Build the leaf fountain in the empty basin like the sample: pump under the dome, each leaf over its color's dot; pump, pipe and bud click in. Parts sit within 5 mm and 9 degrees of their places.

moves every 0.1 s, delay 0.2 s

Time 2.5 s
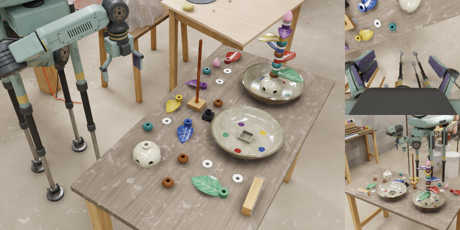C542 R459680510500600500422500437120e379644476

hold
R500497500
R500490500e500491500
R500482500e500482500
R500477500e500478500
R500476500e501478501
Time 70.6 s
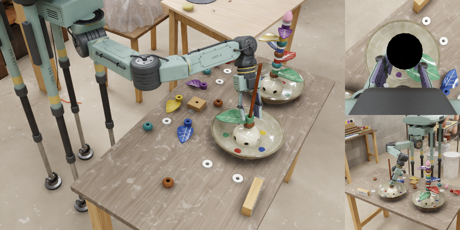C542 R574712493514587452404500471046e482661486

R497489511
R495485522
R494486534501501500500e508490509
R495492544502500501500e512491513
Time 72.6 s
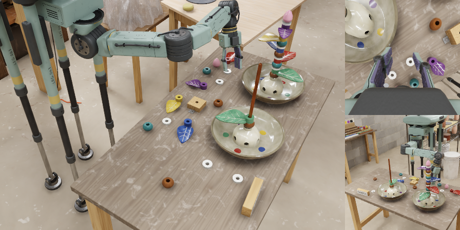C542 R568720586513595471409500457052e510662531

R501513532e505506526
R501509521e503505518
R501505512
R500502506
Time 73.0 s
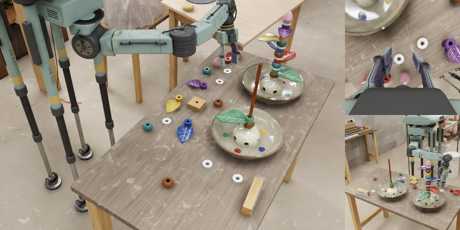C542 R568727603513595473411500454052e513665543

R500501502
hold
R500500500
hold
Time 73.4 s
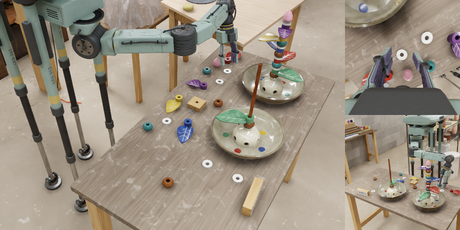C542 R568728605514596474411500454052e513666544

R500499500499500500500
hold
R500500500
hold
R500504500
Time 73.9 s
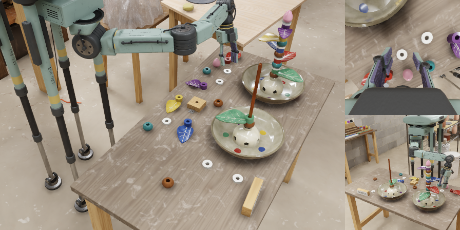C542 R568727605514595473411500454052e513666544

R501511501
R501518501
R500522501
R500520500
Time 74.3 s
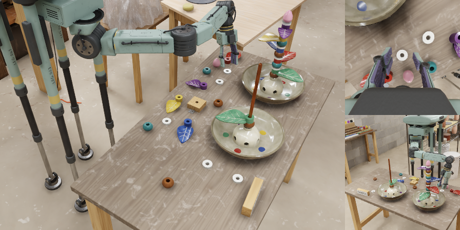C542 R569732605513595473411499454052e514668545

R500515500
R500509500
hold
hold
